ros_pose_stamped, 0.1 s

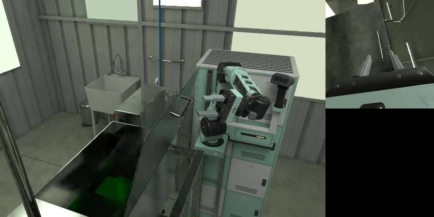R 766 -87 1816, 64 -75 18, 0 23 97, 49. Camera 1497 47 2201, -82 -31 -47, -35 94 0
pose: {position: {x: 0.7665, y: -0.0870, z: 1.8165}, orientation: {x: 0.582, y: 0.266, z: 0.210, w: 0.739}}
gripper: {position: 0.0493}

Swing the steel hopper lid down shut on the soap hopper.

pose: {position: {x: 0.7890, y: -0.1182, z: 1.8235}, orientation: {x: 0.576, y: 0.274, z: 0.213, w: 0.740}}
